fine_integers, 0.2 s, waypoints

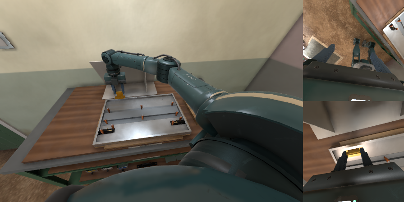R 618 -216 106, 0 0 -100, -50 -86 0, 40. L 333 249 372, 0 0 -100, 0 -100 0, 110. Base. Head -39 42. Camera 94 -53 485, 58 -47 -67, -63 -78 0
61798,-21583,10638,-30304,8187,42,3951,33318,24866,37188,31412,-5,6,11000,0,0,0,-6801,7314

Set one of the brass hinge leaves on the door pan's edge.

61485,-21317,8838,-30450,8085,-28,2956,33327,24866,37182,31412,-5,5,11000,-3,-3,-1,-6782,7293
